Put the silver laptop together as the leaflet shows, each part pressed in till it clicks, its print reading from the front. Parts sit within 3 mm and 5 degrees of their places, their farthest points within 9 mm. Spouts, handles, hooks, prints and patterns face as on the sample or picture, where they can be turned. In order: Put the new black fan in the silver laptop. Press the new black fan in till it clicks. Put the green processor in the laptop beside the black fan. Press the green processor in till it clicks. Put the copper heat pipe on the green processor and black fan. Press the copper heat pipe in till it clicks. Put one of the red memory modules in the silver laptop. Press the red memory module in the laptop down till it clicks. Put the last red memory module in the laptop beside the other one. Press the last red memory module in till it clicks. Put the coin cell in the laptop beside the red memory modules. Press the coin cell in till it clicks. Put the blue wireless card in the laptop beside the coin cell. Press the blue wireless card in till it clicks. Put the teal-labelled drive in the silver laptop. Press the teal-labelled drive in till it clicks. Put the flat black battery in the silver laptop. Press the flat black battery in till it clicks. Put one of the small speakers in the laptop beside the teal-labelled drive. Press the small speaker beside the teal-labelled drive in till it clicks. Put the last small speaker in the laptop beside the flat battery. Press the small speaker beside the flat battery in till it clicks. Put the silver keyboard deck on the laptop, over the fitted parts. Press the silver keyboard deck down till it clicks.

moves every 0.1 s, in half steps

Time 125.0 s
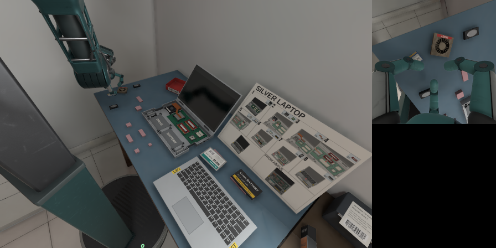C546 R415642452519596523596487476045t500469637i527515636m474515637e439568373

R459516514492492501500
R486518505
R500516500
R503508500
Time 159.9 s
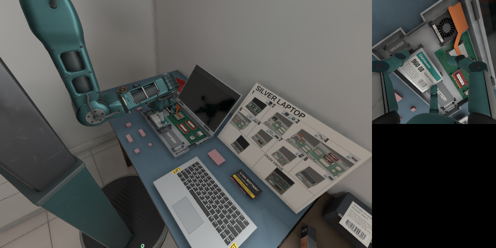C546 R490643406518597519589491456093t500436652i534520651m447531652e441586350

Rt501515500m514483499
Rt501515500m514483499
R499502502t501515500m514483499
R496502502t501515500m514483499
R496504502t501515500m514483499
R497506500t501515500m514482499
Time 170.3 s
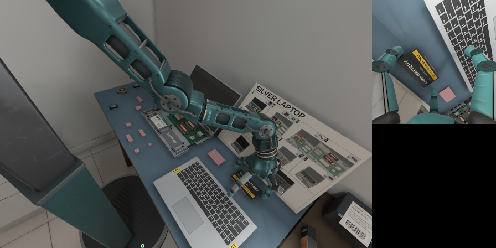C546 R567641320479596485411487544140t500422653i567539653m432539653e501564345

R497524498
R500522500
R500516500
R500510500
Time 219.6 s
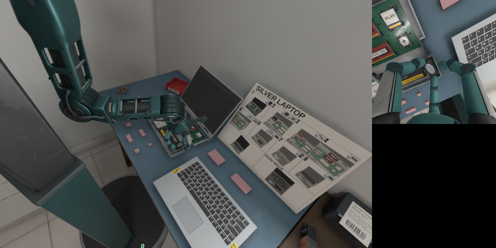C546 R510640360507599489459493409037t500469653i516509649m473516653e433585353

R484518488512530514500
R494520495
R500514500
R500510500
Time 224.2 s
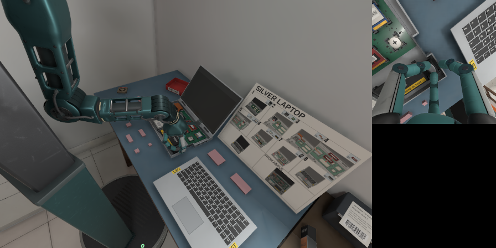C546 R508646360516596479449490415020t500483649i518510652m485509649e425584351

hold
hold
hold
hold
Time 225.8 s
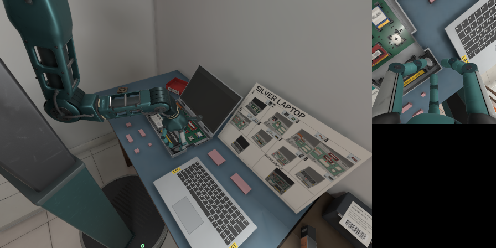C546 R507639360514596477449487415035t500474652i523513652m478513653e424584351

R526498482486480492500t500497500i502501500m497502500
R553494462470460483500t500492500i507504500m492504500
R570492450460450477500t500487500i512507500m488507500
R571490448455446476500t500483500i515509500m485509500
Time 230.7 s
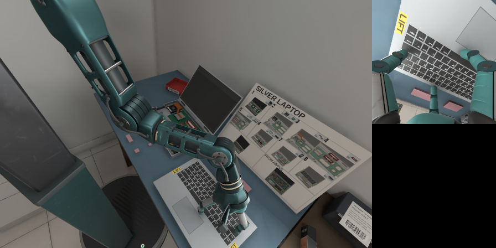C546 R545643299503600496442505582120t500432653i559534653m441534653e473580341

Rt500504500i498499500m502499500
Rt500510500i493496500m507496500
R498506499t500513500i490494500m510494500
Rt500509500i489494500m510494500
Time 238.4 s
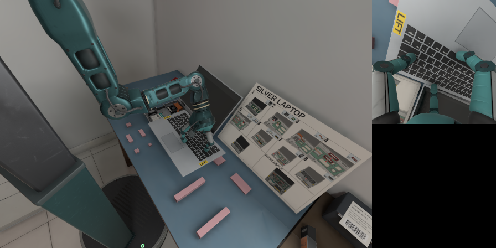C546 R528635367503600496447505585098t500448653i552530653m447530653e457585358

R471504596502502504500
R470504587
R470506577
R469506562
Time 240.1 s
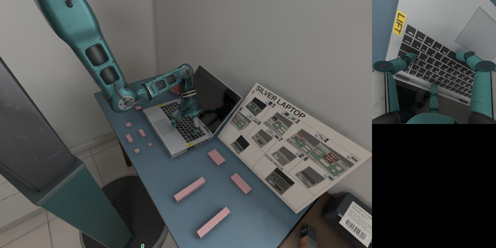C546 R518643391499600500447500585098t500448653i552530653m447530653e458584364

R502504501502500501500
R500502500
hold
hold
hold
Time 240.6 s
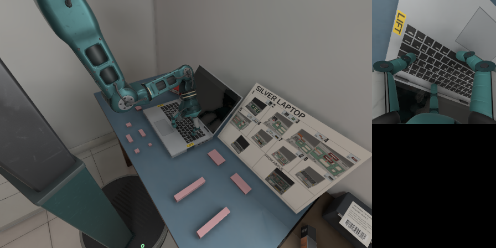C546 R518644391499600500447500585098t500448653i552530653m448530653e458584364

hold
hold
R500498500
hold
hold
hold
R500498500
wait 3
R500500500500500500500m514492499
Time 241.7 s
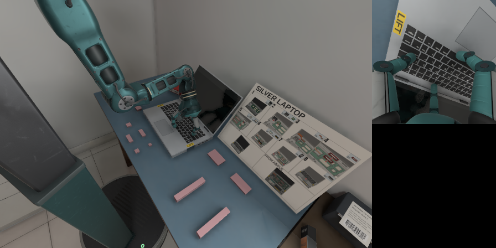C546 R518644391499600500447500585098t500448653i552530653m448530653e458584364

Rt500496500i491495500m509495500
Rt500490500i499499500m501499500
Rt500487500i504502500m496502500
Ri505503500
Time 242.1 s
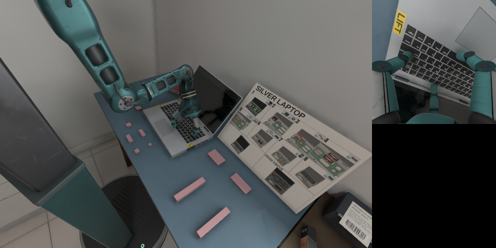C546 R518644391500600500447500585104t500440653i552530653m447530653e458584364

Ri505503499m495503499
Ri502501499m498501499
hold
hold
R500498500
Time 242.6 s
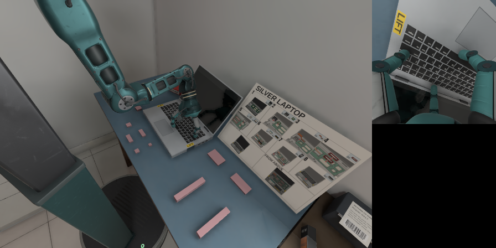C546 R518644391499600500447500585113t500435653i556533652m444533652e458584364

R496494505500500497500
R481488518502500487500
R471484528504502478500
R477490520503502482500
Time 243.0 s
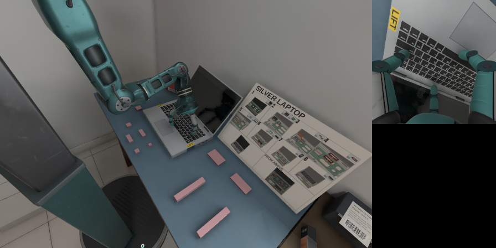C546 R515641395508600501448503585113t500435653i556533652m444533652e454585363

R491496508
hold
hold
hold
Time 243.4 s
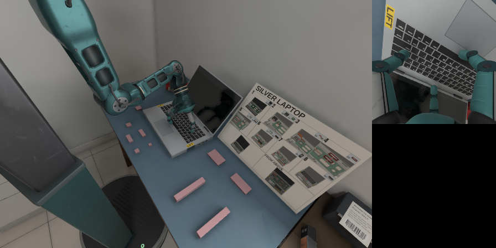C546 R514641396511599502448504586113t500435653i556533652m444533652e453585362

hold
R498504499
R498510499500498500500
R500518500
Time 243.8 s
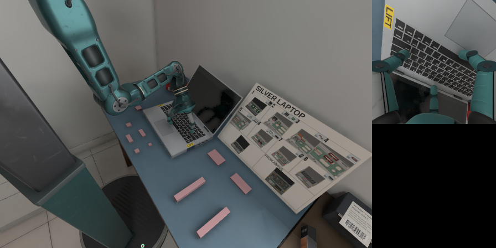C546 R514642396511599502448504585113t500435653i556533652m444533652e453585362

R500522500
R500526500i500500501
R500532500
R500532500
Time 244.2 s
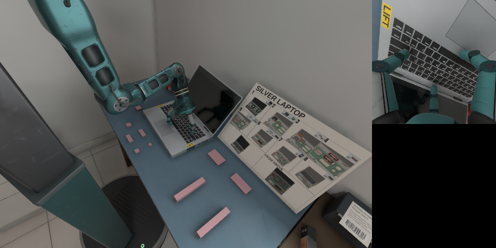C546 R514643396508600502447502585114t500435653i557533650m444533652e454585363

R500532500i499499504
hold
hold
Ri498499505
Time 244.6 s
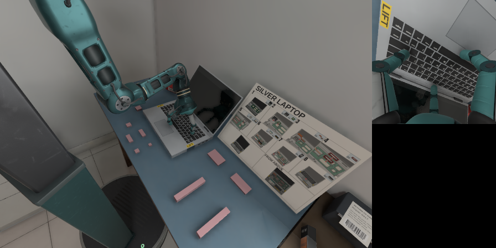C546 R514644396505600502447501585114t500435653i558533650m444533652e455585364

hold
R496526499t500498500i499500505m498501501
R496514499t500497500i501500505m497502501
R496500499m498501500
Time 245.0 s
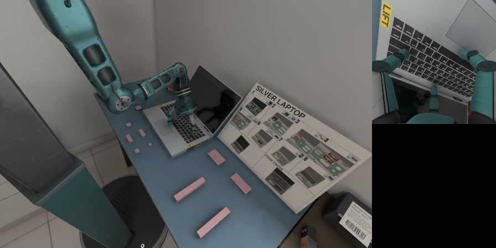C546 R514643396505600502447501585116t500434653i557533653m442534653e455585364

R496486499i502501503
R494476498i503502501
R488470493i502501498
R481474488i500500497
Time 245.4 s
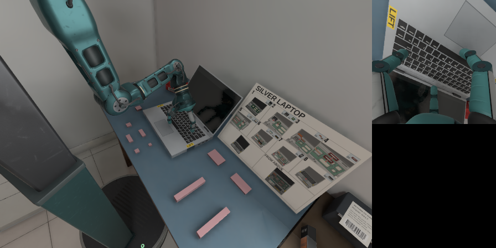C546 R513639395510599502447504585119t500432653i559534656m441534652e453585362

R483482490i500500497
R490490493
hold
hold
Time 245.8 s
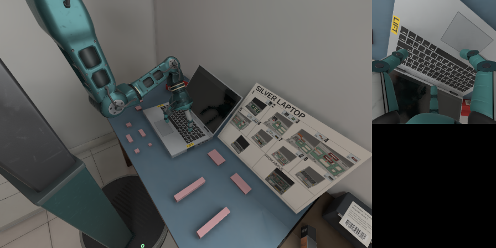C546 R511636394511599502447504585119t500432653i559534653m441534652e451586360

hold
hold
R498472499511500486500t500494500i505503500m495503500
R497440498522500471500t500489500i510506500m490506500
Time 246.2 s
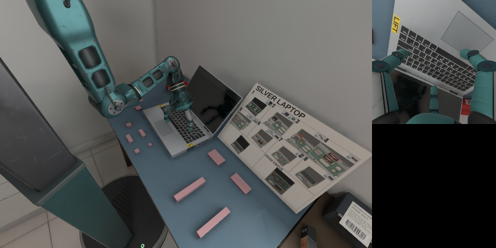C546 R511634394514599504448504585121t500431653i560535653m441534652e449586358

R495418496529500462500t500487500i513508500m486508500
R495412496531498458500
R495412496530498460500t500494500
R497422498525498466500t500496500
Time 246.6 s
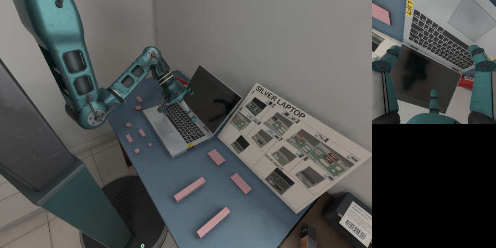C546 R511616394541588524448501585148t500418653i573542653m427542652e439586346

R500448500516500479500t500498500
R502476501
R502494501
hold
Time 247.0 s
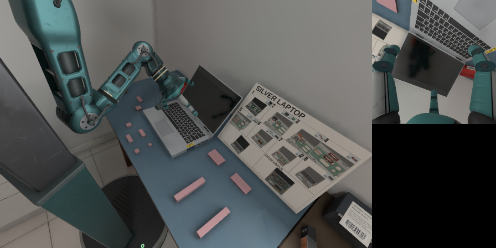C546 R511609394549582530448500585148t500416653i573542653m427542652e436585342

R500500500
hold
hold
hold
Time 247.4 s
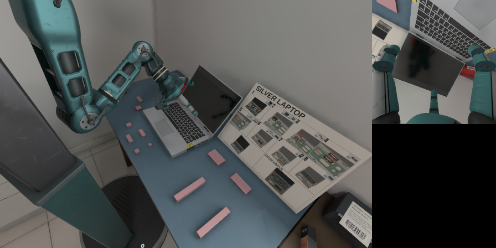C546 R511609394549582530448500585148t500416653i573542653m427542652e436585342

hold
hold
hold
hold
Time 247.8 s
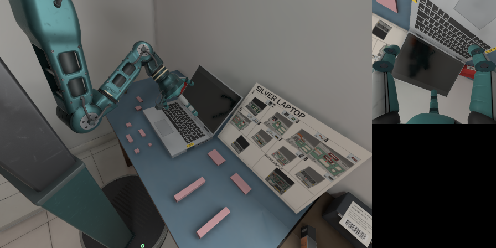C546 R511609394549582530448500585148t500416653i573542653m427542652e436585342

hold
hold
hold
hold
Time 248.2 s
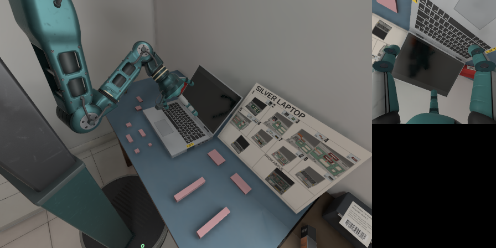C546 R511609394549582530448500585148t500416653i573542653m427542652e436585342

done
